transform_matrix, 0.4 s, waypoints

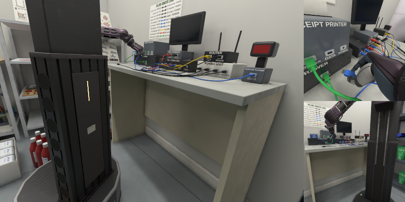R -89 -632 933, -5 -53 -85, -100 10 0, 6, tips 13 25 104, 13 50 105, 6 38 53, -8 35 48, -18 34 44. Base. Camera -623 416 939, 36 -88 -31, -92 -39 6
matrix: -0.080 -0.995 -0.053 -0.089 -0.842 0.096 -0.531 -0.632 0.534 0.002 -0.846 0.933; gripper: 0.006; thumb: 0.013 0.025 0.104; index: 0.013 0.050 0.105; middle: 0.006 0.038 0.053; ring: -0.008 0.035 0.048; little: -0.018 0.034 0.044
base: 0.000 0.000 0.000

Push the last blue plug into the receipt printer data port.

matrix: -0.347 -0.912 -0.220 -0.080 -0.772 0.411 -0.485 -0.647 0.533 0.002 -0.846 0.971; gripper: 0.000; thumb: 0.015 0.042 0.099; index: 0.016 0.033 0.099; ring: -0.009 0.036 0.047; little: -0.018 0.035 0.043
